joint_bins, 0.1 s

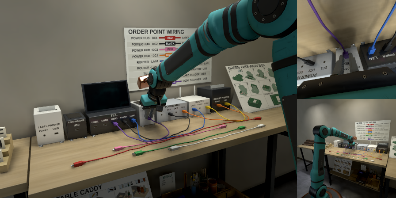R joints -5 11 101 1 32 -2, 872 77 53, 56 6 -83, -11 99 0, 15. Camera -98 413 330, 93 -32 -19, -34 -94 -5

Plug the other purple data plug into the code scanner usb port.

128 128 127 128 129 128 68
